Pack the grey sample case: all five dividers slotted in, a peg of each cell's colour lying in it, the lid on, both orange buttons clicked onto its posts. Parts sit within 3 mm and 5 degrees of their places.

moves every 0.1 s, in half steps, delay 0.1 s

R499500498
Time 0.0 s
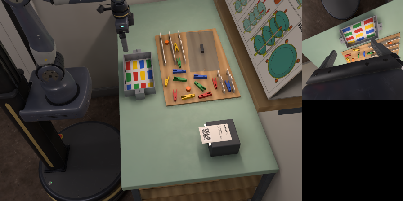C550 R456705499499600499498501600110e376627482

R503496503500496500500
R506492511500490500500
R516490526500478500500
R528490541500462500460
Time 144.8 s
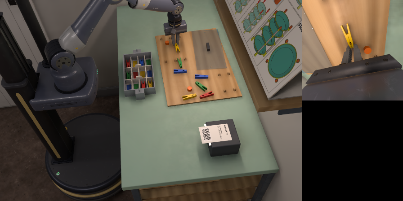C550 R510768563500600500401500484010e446663531

hold
R499484498
R496466495
R482448481504502500500
R466440466509502501500
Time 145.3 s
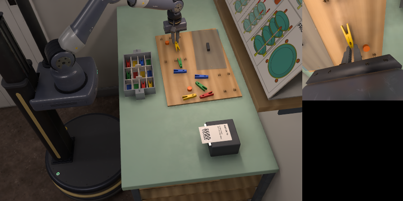C550 R509763562500600500401500484010e444661531

R448446447513502501500
R434464431518504504500
R429476424520504503500
R429482424520504503500
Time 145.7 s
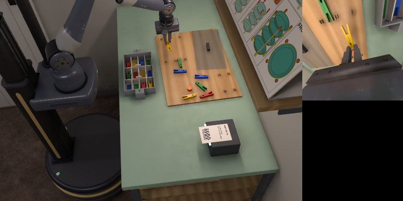C550 R497754550499599512401500487010e435648520

R427486424520504503500
R427488424520504503500
R429488424518504502500
R429488424518504502500
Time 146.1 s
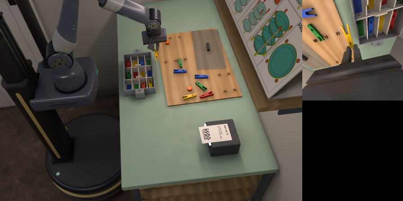C550 R481751534497596528401500490010e423638508

R433490429518504504500
R440494435516502503500
R454498451511502502500
R470502471507502502500
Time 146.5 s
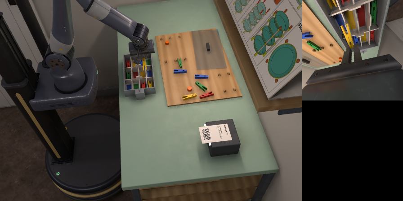C550 R468749519497592540400501492010e413633499

R487504488
hold
hold
hold
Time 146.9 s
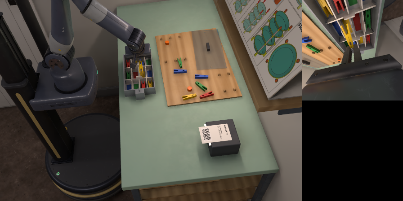C550 R465749517497591542400500493010e411632497

hold
hold
R502500499
hold
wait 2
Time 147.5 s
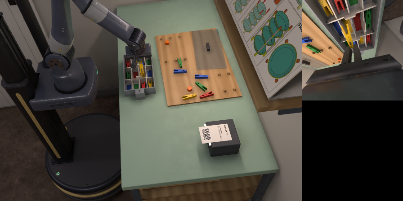C550 R465750517497591542400500493010e412632497

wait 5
R498508501
R498518501501500502500
R498530501
R500538500501500502500
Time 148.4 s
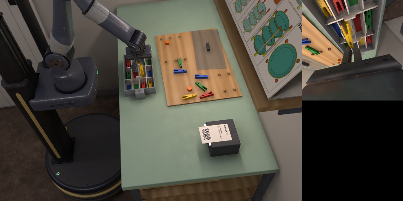C550 R465752517496591542400499493010e413633497

R500538500
R499532498
R499524498
R500514500500500500503
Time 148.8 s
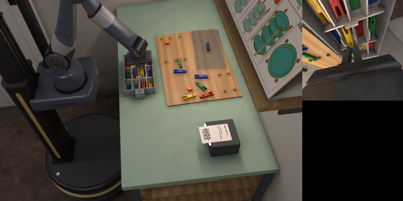C550 R465760517495591542400498493010e421636496

R498506501
hold
R499500498
hold
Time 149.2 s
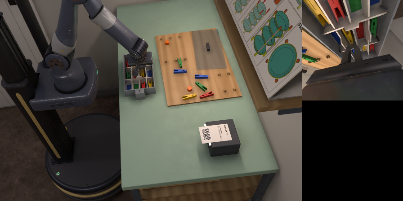C550 R465762517495591542400498493013e422637496

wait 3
R500484500
R506466498498498501500
R529452487493490498500
R558448477489484498504
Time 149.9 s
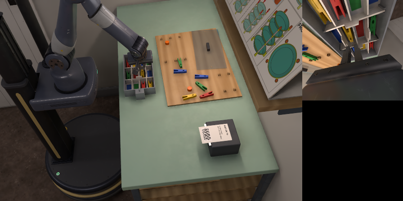C550 R466758517495591542400498492013e420636496

R582462468484478497500
R596478460482474496500
R602492458481472494500
R603498460480470492500
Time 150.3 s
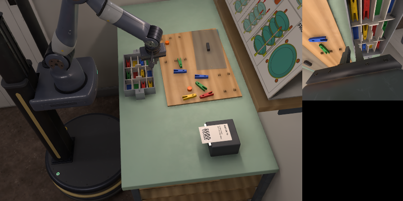C550 R483750510491595530403499477017e424638496

R604500459479470491500
R604502459481472490500
R604506459483472489500
R605512461483472487500
